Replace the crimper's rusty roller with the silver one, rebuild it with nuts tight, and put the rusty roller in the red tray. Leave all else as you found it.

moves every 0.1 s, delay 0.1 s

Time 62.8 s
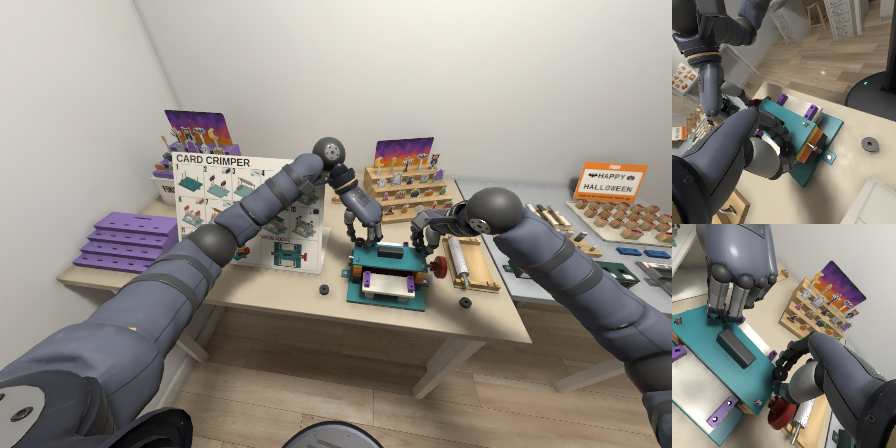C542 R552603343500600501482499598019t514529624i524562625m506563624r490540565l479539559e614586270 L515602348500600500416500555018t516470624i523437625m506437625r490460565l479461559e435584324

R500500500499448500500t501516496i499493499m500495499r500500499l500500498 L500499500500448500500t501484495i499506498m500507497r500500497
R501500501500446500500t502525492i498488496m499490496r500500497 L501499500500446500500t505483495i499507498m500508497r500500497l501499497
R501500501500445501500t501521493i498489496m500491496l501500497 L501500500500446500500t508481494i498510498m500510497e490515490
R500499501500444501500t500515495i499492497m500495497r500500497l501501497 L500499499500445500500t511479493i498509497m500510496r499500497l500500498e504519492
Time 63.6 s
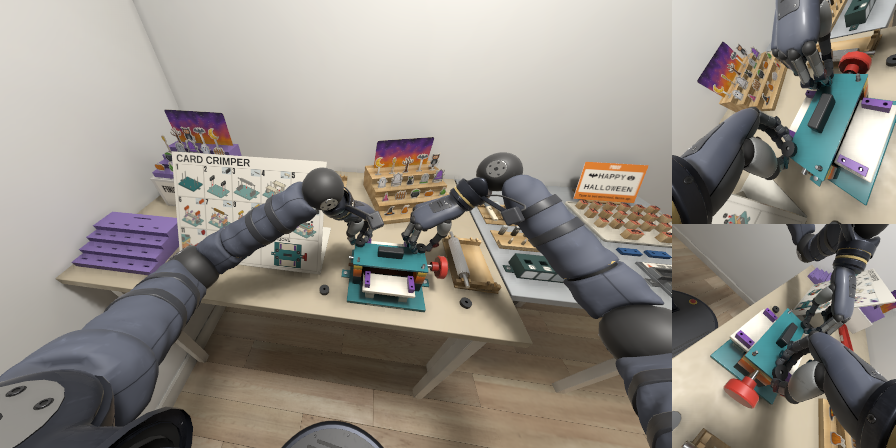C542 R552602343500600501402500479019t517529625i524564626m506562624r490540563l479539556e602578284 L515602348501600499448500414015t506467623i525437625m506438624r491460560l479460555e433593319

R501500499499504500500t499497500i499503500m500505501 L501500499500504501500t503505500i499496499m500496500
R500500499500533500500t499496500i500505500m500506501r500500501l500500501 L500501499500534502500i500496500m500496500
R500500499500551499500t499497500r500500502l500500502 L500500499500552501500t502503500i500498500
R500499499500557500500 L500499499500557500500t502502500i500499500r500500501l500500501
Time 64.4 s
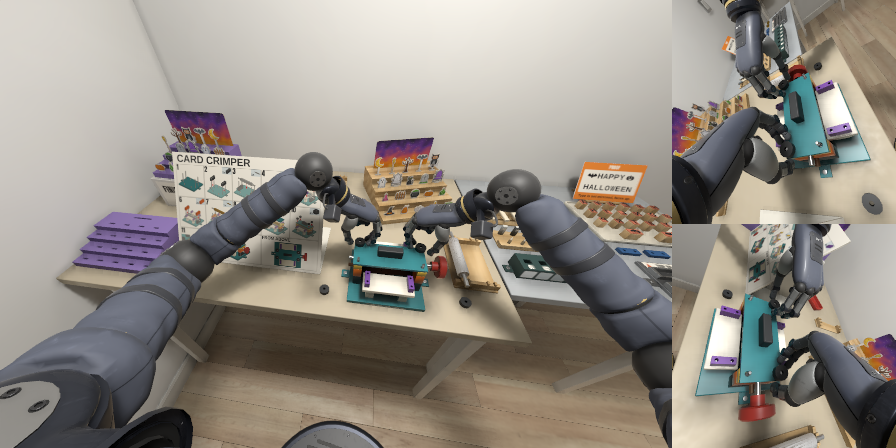C542 R552603343501600500433500574031t516524625i524570626m506569625r490540566l478539559e612589269 L515602348499600500400499502029t512476624i524432625m507431625r491460564l479460557e429588321

R499500501500552501500i500494500m500495500 L500500500500552499500t502495500i500504500m500505500r500500502
R500499500500533501500t501506498i500497499m500498499r500500499 L500499500500533500500i500502499m500502499
R499500500500512500500t502515496i499494498m500495498r500500497l501500498 L500499500500512500500t501488497i499505499m500506498r500500498l501500499
R499500500t501503500i500499500m501500500r499500500l501500500 Lt501479493i498509498m499510496r500500497l501500497
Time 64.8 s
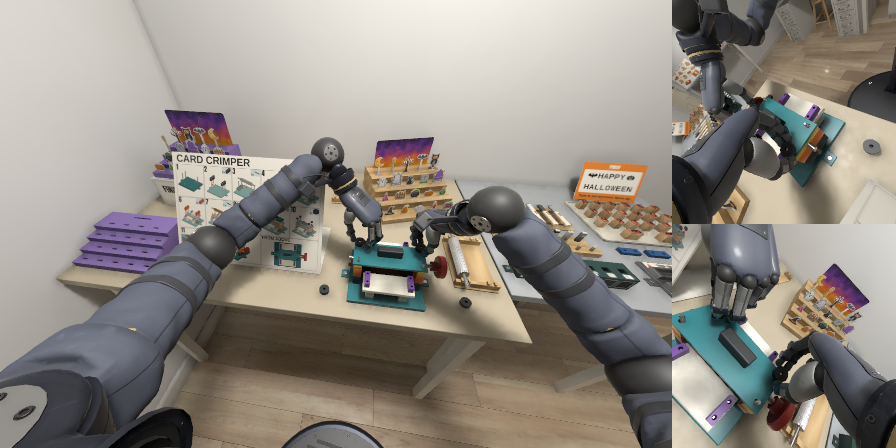C542 R552602343499600501487499599020t514529624i524564625m506563625r490540565l478539559e609591271 L515602348500600500419500559021t516472624i524436625m507436625r490460566l478461559e438583325

Rt502507499i499497500m500499500r500500501 Lt502475491i498511497m499512495r500500497
R500500500499496499500t503515495i499492498m500495498r500500499l500500498 Lt501482494i499507497m499509496
R500500500499476499500t503519494i499491497m500493497r500500497 Lt500495499i500502499m500503499r500500501l500500501
R500500500499455500500t503512497i499494498m500497499l501500497 Lt500502500i500498500m501499500r500500502
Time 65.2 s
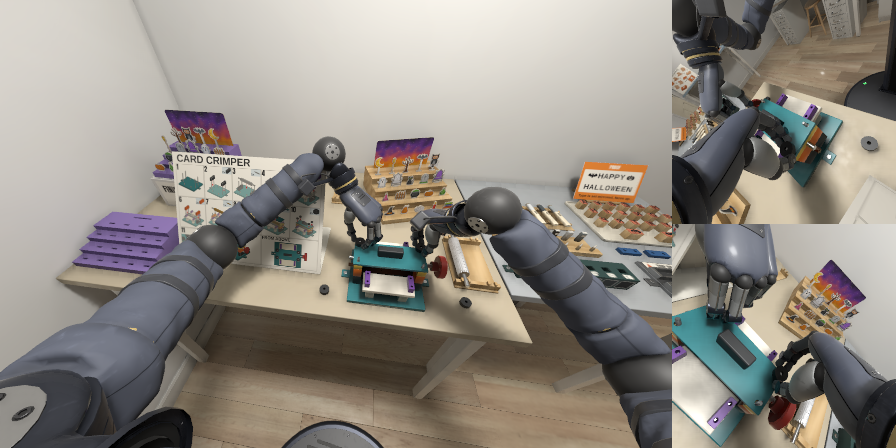C542 R552602343500600500481500598018t514530624i524563626m506562624r490540564l479539558e611590270 L515602348500600499419501559017t516469624i523437624m506437625r490460563l479461556e438583325

R500500500499445500500t502508498i499496499m500499500r500500497l501501498e504495499 Lt500503500i500497500m501497500l500500502
R500500500500444500500t501506499i499497499r500500497l501501498 L500500500500499500500t500503500i500496500m501496500
R499500500500443501500t500505499m500499500l500500498 L499501499500489500500t500503500m500496500
R499500500500441500500t500504499i500497499r500500498l500500498 L498501498500476500500t499497500i500500501m500502500r500500501l500500501
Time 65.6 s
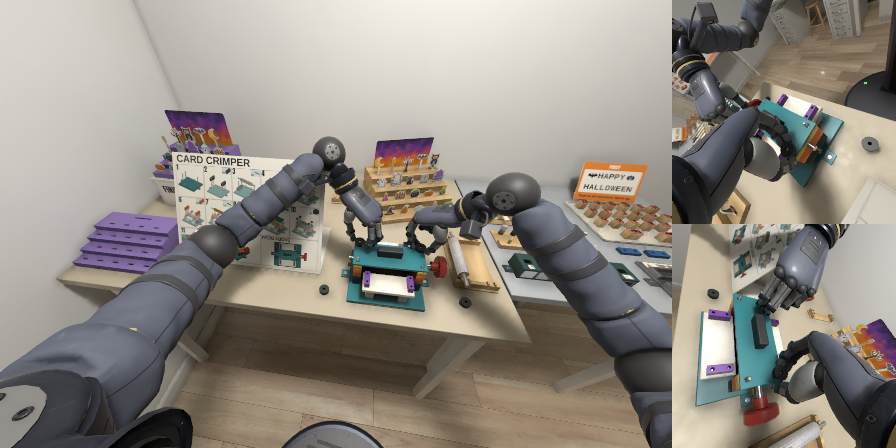C542 R552602343501600500416501554019t515530624i524564626m506562625r490540561l479540555e609587273 L515602348500600500418500557025t516473624i523433625m507433625r490460565l479461559e436584324

R499500500500440500500t500502500i500499500m500499500r500501500l501500500 L497500498500480500500t499495500i500502501m499505500
R499500499500442500500t500500499i500501500m500501500r500500501l500500501e473475533 L498500499500492500500i500503500
R500500500500461501500t500499500i500502500m500502500 L500500500500498500500t500496500i500505500m500500499
Rt500498500i500503500m500504500l500500501e495489507 Lt502485495i499507498m500509496r500500499l500500499
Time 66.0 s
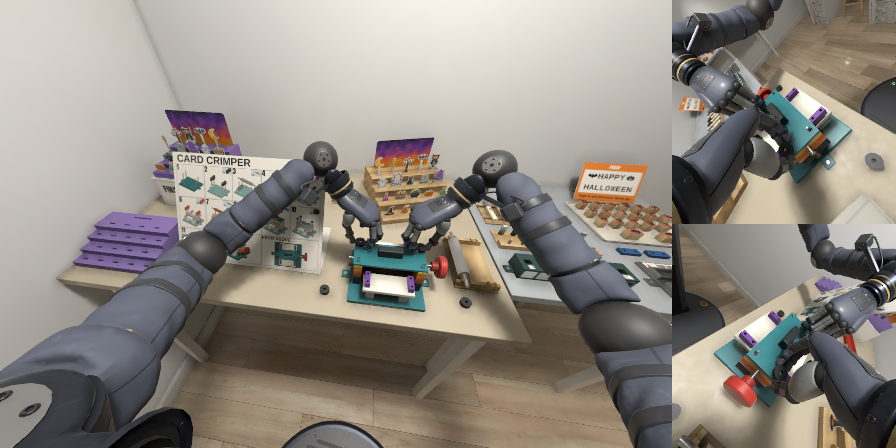C542 R552602343500600500404500472021t516528624i524565626m506563625r490540560l479540555e600579285 L515602348500600500407500537021t515471624i523435625m506434626r490460566l479461559e432586322

R501500499500517499500t500497500i500504500m500504500 Lt504466484i498516494m499519491r500500497l501500498
R501500499501544499500t500496500i500504500m500505500r500500502l500500502 Lt506459478i497520492m499523489l501500497
R501500499501557500500e529521467 Lt505464481i497517493m499521490r500500497
R501499499500559500500t500499500r500500502 L501499499500499500500t504467484i497516494m499520491r500500497l501500497
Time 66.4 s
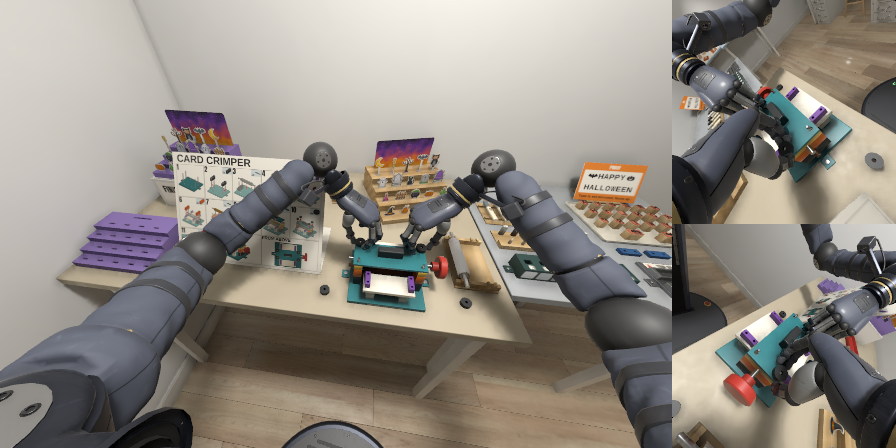C542 R552603343501600500400501508029t515524624i524569626m506568625r490540562l479540556e608583277 L515603348500600500407500536016t515467624i524438625m508435625r490460563l479461557e432586322

R499499499500558500500r500500502l500500502e517514475 L501500500500484500500t505464482r500500497
R499500500501557501500t500503500i500498500m500500501r500500503l501499503e501523484 L501500501500464500500t505463481i498516493r500500497l500499498
R499500500501557501500t500506500i500494500m500496501e492523494 L501499502500453500500t506464482i498515494r500500497l500500498e481510490
R500500500500558500500 L501500503501449500500t509469485i497512495m498518492l500499498
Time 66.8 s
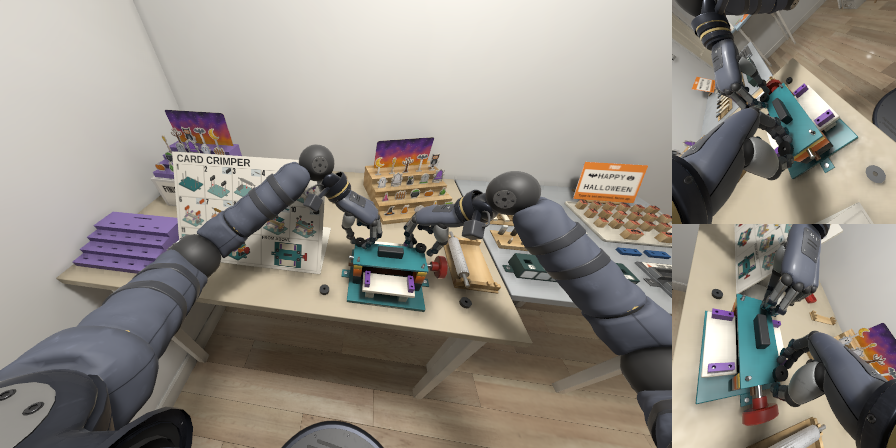C542 R552602343500600500442500582029t515525625i524569626m506569625r490540565l479539559e611591270 L515603348500600499400500503015t509467623i524440624m508434625r491460559l479460554e426589320

R501500502500542500500t500502500i500498500 L501500504501448500500t514473489i497508497m497516493r499499498l500499498
Rt501514496i499493498m500493497r500500499l500500499 L500499505501448500500t513477492i498506498m498514495
R500502502499486500500t502525491i498488496m499488495r500500497l500500497 L499499506500447500500t504490498i500502500m499507498r500499500l500501500
R500502501499459499500t502523492 L499500505500447500500t496501500i501499500m501501500r501501501l500501501
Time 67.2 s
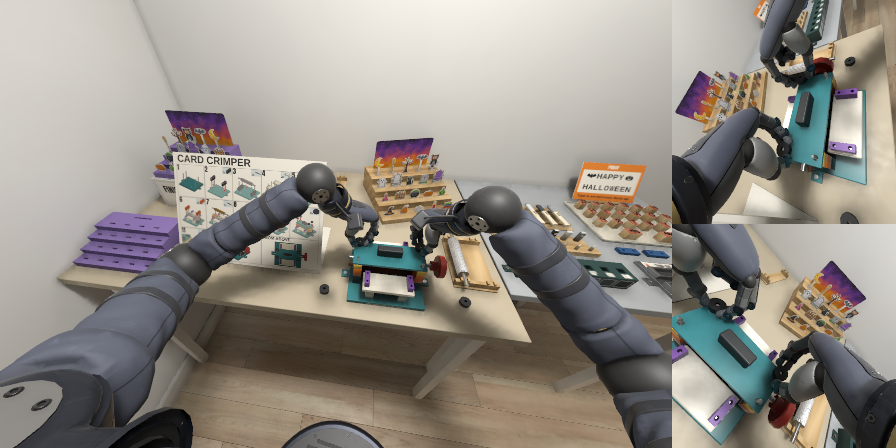C542 R552602343500600500483500599018t515531624i524564625m506564625r490540565l479539559e609592271 L515602347500600500425500434015t513467623i524440624m508434626r490459557l479460552e428591320

R500501501500445500500t502524491i498488496m500491496r500500497l501500497 L499500503501463500500t492502499i500500499m501498500
R500500502500442500500r500500497 L498500503501484501500t494502499i500498500m501497500
R499500502500442500500t500521492i498489496m500492497l501501498 L498500502500511501500t498503499i500497500m500496499
R499500501500441501500t499519494i499490497m500494498r500500498l500500498 L499501501500539501500t502507500i500493500m499496499r500500502l500500502
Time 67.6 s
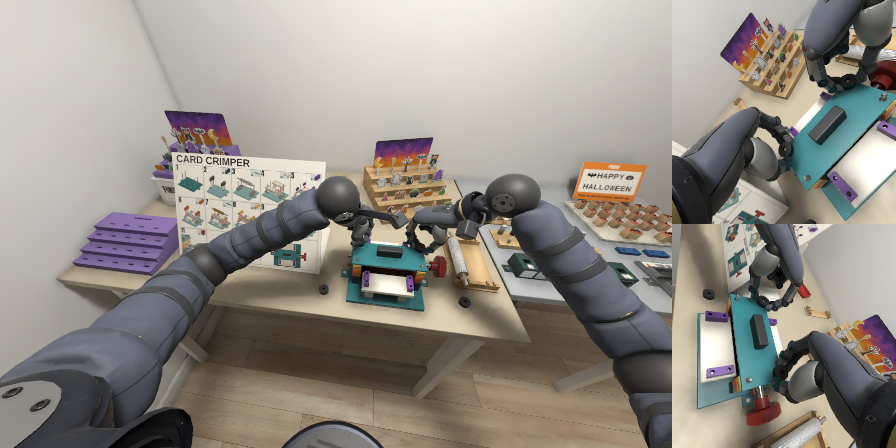C542 R552602343501600500418501557016t517532624i524564625m506562624r491540561l479539555e609588273 L515602348500600500457500410021t507471623i525437624m509431626r491460558l478461553e432592320

R499500501500441501500t499509497i499495499m500497499r500500499l500500499 L499501500500554500500t505507501i499493501m499499500r499500503l500500503
R498500501500442500500t501500500i500501500m501500500r500500501l500499501 L499500500500557499500t506504501i499496501m499501500r499500503l501501503
R498500500500455500500t500499500i500502500m500502500e478477526 L500499500500557499500t504500501m499501500l501501503
R499500500499478501500t499498500i500503500m500503500l500500501 L500499501499557499500t503499500i500499500r500500502e511493506
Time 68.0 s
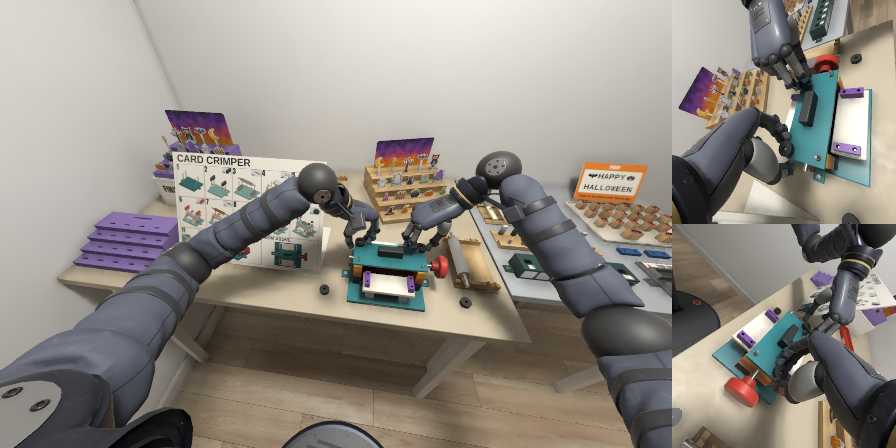C542 R552602343501600501403501477019t518529624i524564625m506563624r491540561l479539555e600580285 L515603348499600500406499465032t513477624i524431625m507430625r490461562l479461556e425588320

R500500500499505501500t499498500i500504500m500504500 L501499500499557499500t502495500i500504500m499505500r500499504l500500503
R500500500500533500500t499498500m500503500 L501500499500558499500t501495500
R501500499500552499500 L500499500500548499500m500505500
R501500499500557500500t499499499 L500499499500525499500t500497500i500503500m500503500r500500501
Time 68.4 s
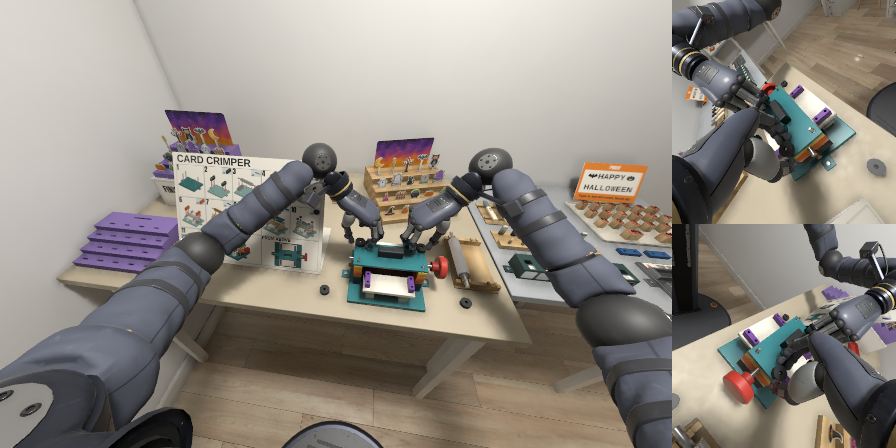C542 R552602343501600500400501499026t518527624i524568625m506567624r491540561l479539555e607583278 L515603348500600500412500548023t515473624i524434625m506434625r490460565l479461559e436584324

R500499499501556501500t499498500m500501500r500500502l500500502 L500499499501507500500t501488497i499506499m500506498r500500499l500499500
R498499499500556500500t498498500i500501500m500502500e513514479 Lt504467486i498516494m499515493r500500497l500499498
R498500499500556500500t498503501i500496501m501497501r499500504l500500504 Lt504466485i498515494m499515492l501500497
R500500500500556500500i500496500e496510498 Lt503470488i498513495m499515493r500500497l501499497
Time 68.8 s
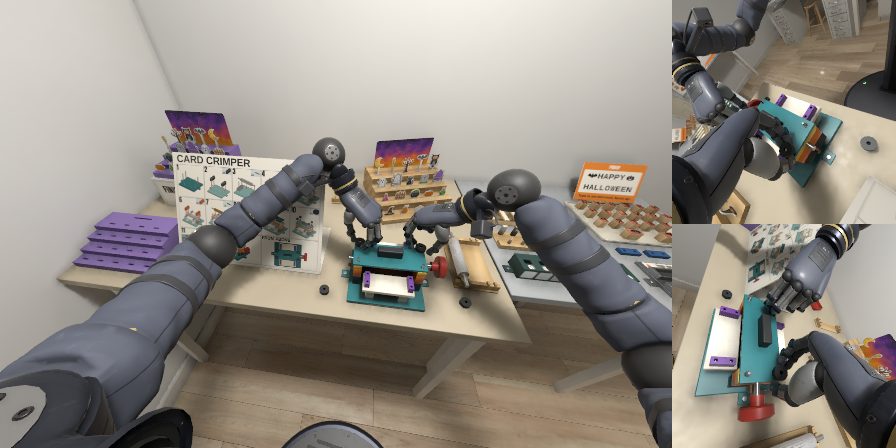C542 R552602343501600499434501575029t516525624i524569625m506568624r491540563l479539557e613588270 L515602348500600500419500559016t515469623i524439624m506437624r490460564l478461558e438583325

R501499500501551501500t499505500i500495500 Lt503474490i498511496m499514494r500500497
R500499500501531501500t500508498i499496499m500497499l501500500 Lt502475491i498510497m499513495r500500497l501500498
R500500500500511500500t502518494i499491497m499493496r500501498l500500498 Lt502477491i498509497m500511496r500500497l500500498
Rt503523492i498489497m499490496r500500497l501500497 Lt501482494i499507498m500509497l500500498
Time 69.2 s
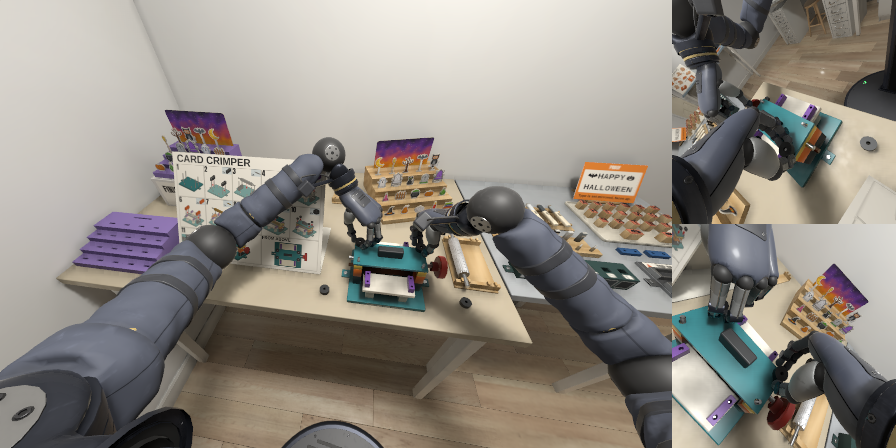C542 R552602343499600501487499599020t514529624i524563625m507564625r490540566l479539560e610590271 L515602348500600500419500559016t515469624i524439624m506437625r490460560l479460555e438583325

R500500501r500500497 Lt501487496i499505499m500507498r500499497l500500498
R500500501499494500500t503524491i498489496m500491496r500500497l501501497 L501500500500495500500t500490497i499503499m500505498l500499498
R500500501499474499500t503523491i499490496m500492496r500500497 L501500501500474500500t500492498i499502499m500504498l500499498
R500500501499454499500t502518494i499493497m500495498r500500497l500500498 L501501501500453500500t500494499i500501500m500503499r499499499
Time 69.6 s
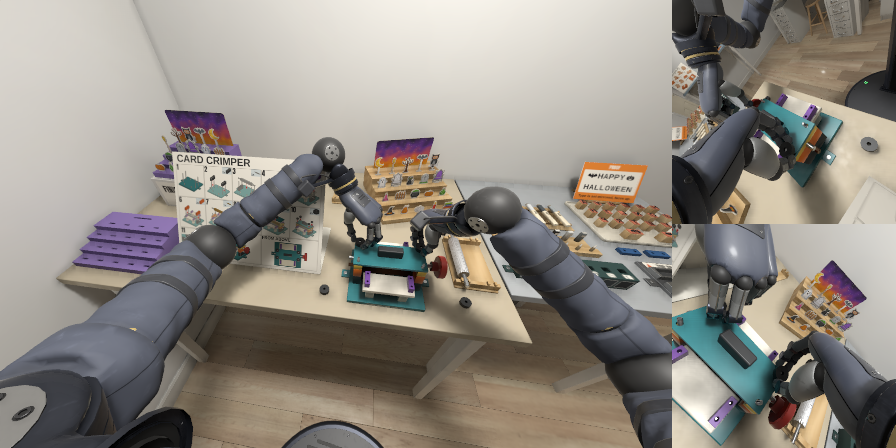C542 R552602343500600500479500598017t514531624i523562625m506562624r490540562l479540556e611590270 L515602348500600500415500552018t515470624i523438625m506437625r490459557l479459552e434585324

R500500501500445500500t502516495i499494498m500496499r500501497l500500498 L500501501500445500500t500490497i500503499m500505498l500499499
R500500501500443501500m500495498l500500498 L500501501500444500500t501484495i499506498m500508497r499498500
R500500501500444501500r500501497l500501498 L500501501500443500500t501483495r500498499
R500500501500444501500t501513496i499494498m500495498 L500500501500443499500t500486496i499505499m499507497
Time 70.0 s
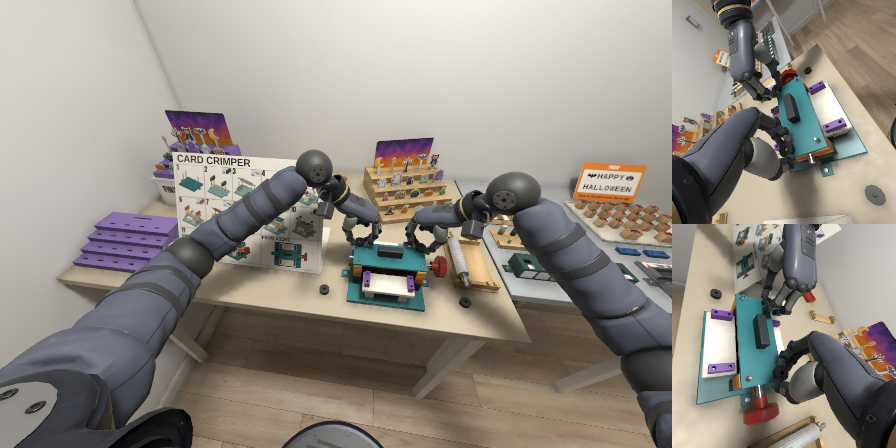C542 R552602343501600500414501552017t515531624i524563625m506563624r490541558l479540553e610586274 L515602348499600500404499473017t515470624i524439624m507437625r490458557l478458551e424588320

R500500501500442500500t500506499i499497500m500498500r499500500 L500500501500443499500t500494499i500502500m500503499r500501500
R499500500500442500500t499500500i500501500m500501500r500500502l500499501 L500500501500443500500t500501500i500499500m500499500
R499500500500461500500t499498500i500501500m500502500e479482523 L500500501500460500500t500502500i500498500m500498500
R500500500t499498500i500503500m500504500 L500500501500485500500t500503500i500497500m500497500
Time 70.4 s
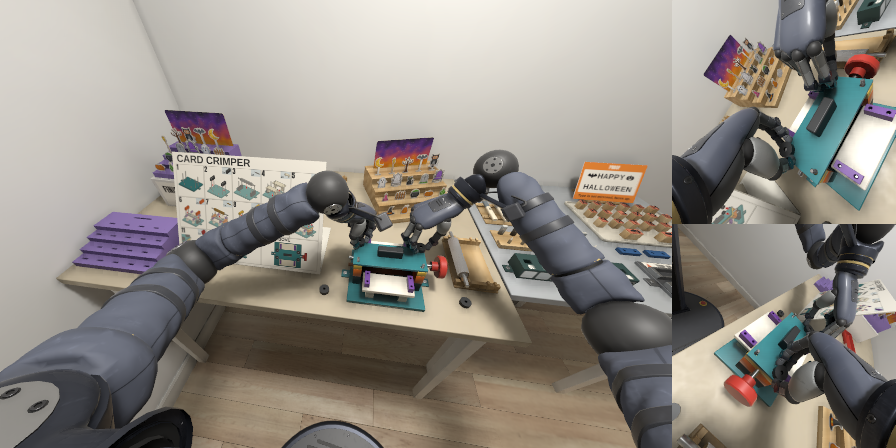C542 R552602343499600500404499472020t516529624i524564625m506564624r490541558l478540553e600579285 L515602348500600500454500411020t515471624i524438625m507435625r490458556l478458551e432590321

R500500500500517499500t499497499i500504500m500505500e514500490 L499500500500517500500t501504500i500496500m500496500
R500500499500543499500m500503500 L499500500500544501500m500497500
R501500499500555500500t500497500i500501500m500501500e530518467 L500500499500556500500i500497500m500498500r500501502l500501501
R501500499500557500500i500501500m500501500r500500502l501500502 L500499500500558499500t500501500i500498500e486496498
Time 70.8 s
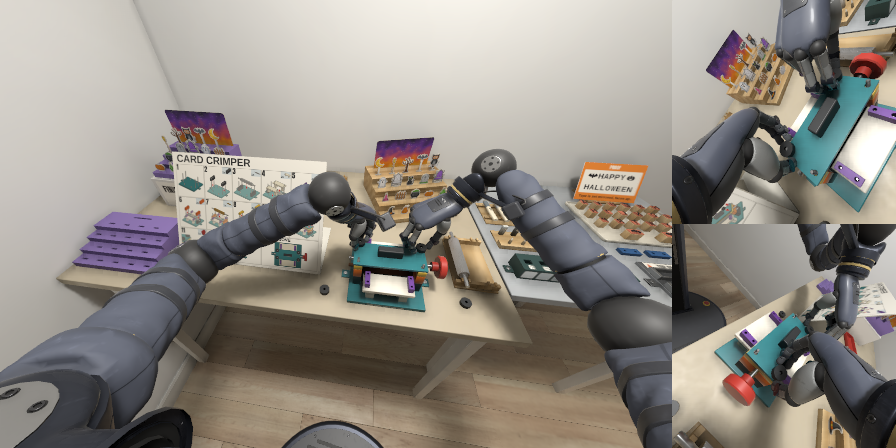C542 R552602343501600500400501507028t515526624i524568625m506568624r490541559l478539553e609582277 L515603348499600500426499432028t515475624i524433625m507431625r490458556l478458551e425588320

R500501499500557500500i500501500r500500504l501499503e517515474 L500499501500557499500i500498500r500501506l501502505
R499500500500556500500i499500500m500501501r500499505l501500505e503523483 L500500501499557499500t500499500
R500500500500556501500t500505500i500496500m500497501r500499505l500500504 L500499501499556499500t500496500i500503500m500505500r500500507l501501507
R500500500500557500500l500500503e490512503 L500499501500556499500
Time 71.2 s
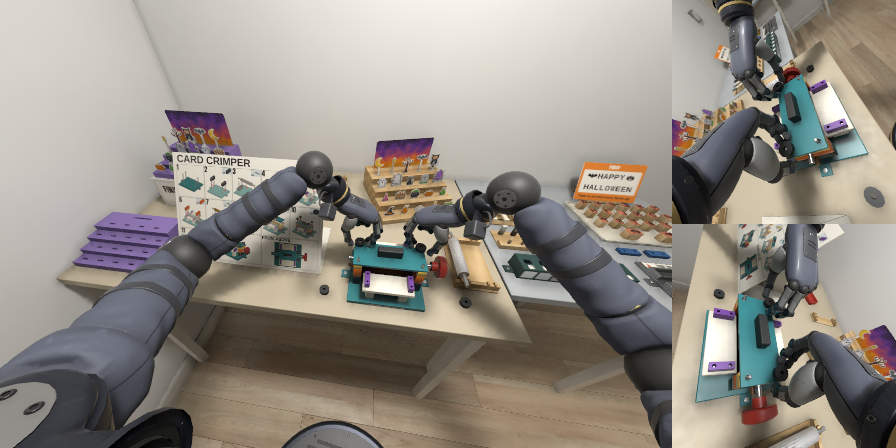C542 R552602343500600500440501580030t515524624i524568625m506569625r490540564l479539558e612589269 L515603348499600500401499512029t515475624i524431625m507431625r490460562l479461556e429585323

R500500500501544500500i500496500m500495500 L501499500500544499500t500496500m500504500
R499499501501521500500i499500500m500499500 L501500500500521499500t500501500i500498500m499500500
R500500500499493500500t501509498i499497499m500496498r500501498l500501499 L500500500501493500500t500491498i499502500m500504499r500500499l500500499
R500500500499465499500t502519494i499492497m500492496r500500497l501500497 L499500500501465500500t501482494i499508498m500508497r500500497l500500497
